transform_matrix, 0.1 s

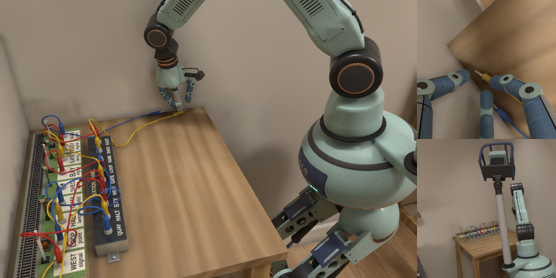R 338 -295 41, -20 -15 -97, 89 38 -24, 25, tips 0 -34 147, 12 7 147, -12 7 147. Base. Camera 557 744 612, -24 -80 -55, -96 29 0
matrix: -0.409 0.891 -0.199 0.338 0.911 0.385 -0.148 -0.295 -0.055 -0.242 -0.969 0.041; gripper: 0.025; thumb: 0.000 -0.034 0.147; index: 0.012 0.007 0.147; middle: -0.012 0.007 0.147
base: 0.000 0.000 0.000

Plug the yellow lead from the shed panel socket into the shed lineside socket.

matrix: -0.412 0.886 -0.212 0.334 0.910 0.387 -0.151 -0.298 -0.051 -0.255 -0.966 0.029; index: 0.012 0.006 0.147
